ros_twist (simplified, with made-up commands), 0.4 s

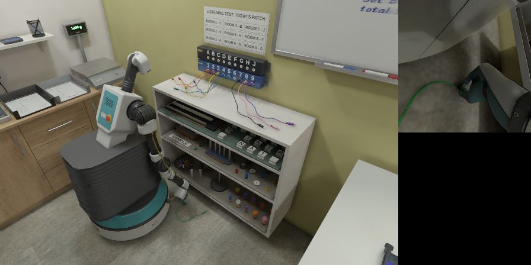R 295 -254 17, 17 -24 -95, 44 88 -15, 0, tips 15 36 124, 16 57 125, 7 44 68, -10 41 60, -21 40 55. Base. Camera -493 -1199 1549, 59 56 -58, 68 -74 -3

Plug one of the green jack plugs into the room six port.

twist: {linear: {x: 0.001, y: 0.001, z: -0.004}, angular: {x: 0.00, y: 0.00, z: 0.00}}
gripper: {position: 0.000}
thumb: {thumb_x: 0.001, thumb_y: 0.004, thumb_z: -0.001}
index: {index_x: 0.000, index_y: 0.000, index_z: 0.000}
middle: {middle_x: 0.000, middle_y: 0.000, middle_z: -0.004}
ring: {ring_x: 0.000, ring_y: 0.001, ring_z: -0.003}
little: {little_x: 0.000, little_y: 0.000, little_z: 0.000}
cmd_vel: {linear: {x: 0.000, y: 0.000}, angular: {z: 0.000}}
